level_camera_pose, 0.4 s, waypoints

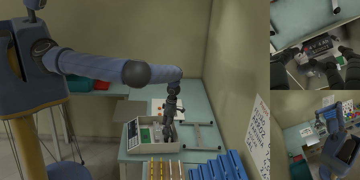R 192 965 1250, -7 100 0, -42 -3 -91, 66, tips 0 -61 177, 15 82 178, -15 -26 120. Base. Camera 1048, 0 49 87, 100 1 0
R548741563493600500458497409066t500500500i500500500m500500500 B500500500

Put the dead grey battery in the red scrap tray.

R547748560492600500460497409067i500501500m500500499
